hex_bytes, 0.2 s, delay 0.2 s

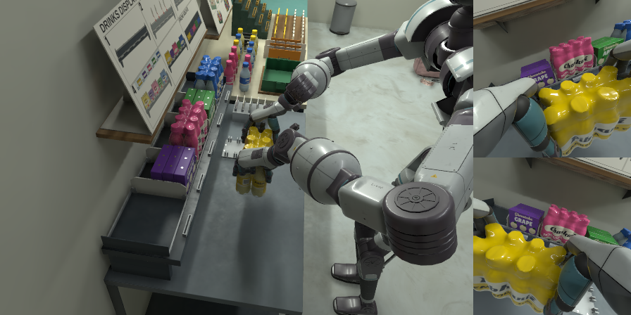R 128 878 1072, -6 97 -25, -97 0 24, 63, tips 9 1 152, 19 113 154, 9 56 79. L 95 878 901, 4 96 26, 99 0 -15, 65, tips 11 0 153, 19 -114 156, 9 -56 78. Base. Camera 1089, 3 67 74, 100 -5 0

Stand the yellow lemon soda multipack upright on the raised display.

9F98BA8278047F97DC97F8008008008008008008008008006407577247FC7FD7EA95E800800800800800800800800800800800800
